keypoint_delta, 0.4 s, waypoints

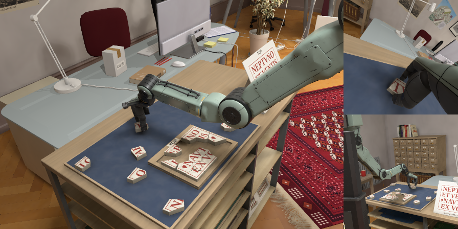R -172 725 1052, 0 100 0, -41 0 91, 26, tips 19 24 149, 19 87 150, 8 53 79, -13 50 71. Base. Camera 777, -3 55 84, 100 5 0

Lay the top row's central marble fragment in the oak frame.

R540468471497501513503501484t501518497i502482497m500501496r500501497 B500500500
